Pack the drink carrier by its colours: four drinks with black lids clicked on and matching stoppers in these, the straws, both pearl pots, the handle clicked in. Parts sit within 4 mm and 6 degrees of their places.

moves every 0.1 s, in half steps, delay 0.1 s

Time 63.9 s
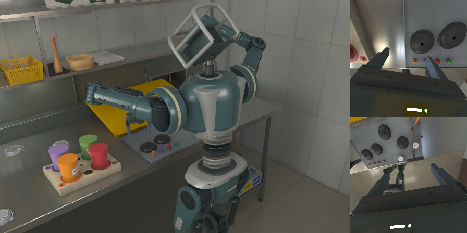C525 R537616680500600500577500564110e602593662 L451698619500600499591500542097e414612557

L538532533502504500500
L523520520
L509510511
L504504504
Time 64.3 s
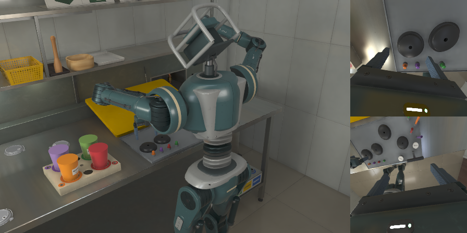C525 R537616680500600500577500564110e602593662 L458704625500600500592500540097e420617567

hold
hold
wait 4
L498500502
hold
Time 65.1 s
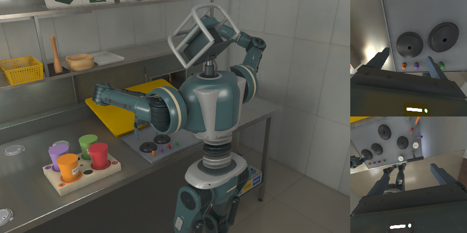C525 R537616680500600500577500564110e602593662 L458704626500600500592500540097e421618567

hold
hold
L502508500
L502520500
